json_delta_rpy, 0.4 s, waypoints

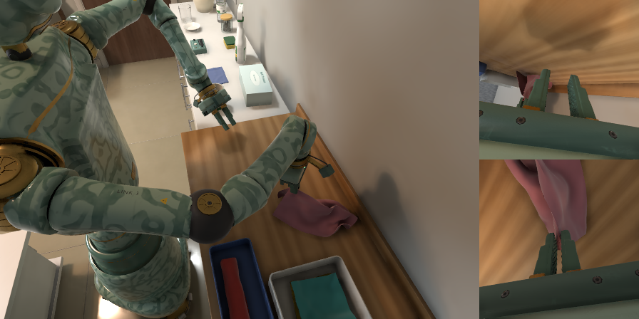R 607 -150 120, 11 -5 -99, -61 -79 -3, 8. L 474 189 82, 43 -61 -66, 82 58 -1, 26. Base. Camera 371 -551 767, 12 63 -77, 98 -20 -1

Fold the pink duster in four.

{"right": {"position": {"x": -16.4, "y": 17.8, "z": 70.8}, "rotation": {"roll": 2.4, "pitch": -0.1, "yaw": -4.7}, "grip": 0.04}, "left": {"position": {"x": -11.7, "y": -21.1, "z": 41.6}, "rotation": {"roll": -7.0, "pitch": -4.8, "yaw": -0.2}, "grip": 0.26}, "base": {"forward": -0.1, "left": 0.4, "turn_left": 0.0}}
